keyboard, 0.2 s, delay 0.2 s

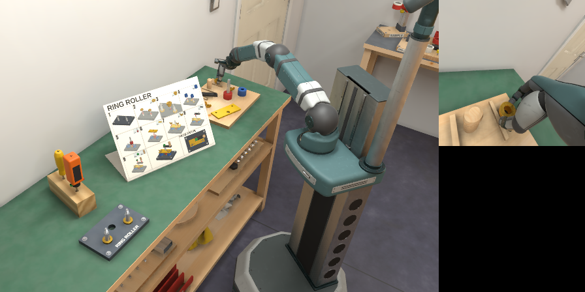R 65 1091 1945, -27 96 -2, -8 0 100, 18, tips 15 23 124, 16 70 125, 6 44 73. Base. Camera 1133, 4 62 79, 100 -7 0

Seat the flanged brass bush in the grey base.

> r6 x16 middle 0 0 -1
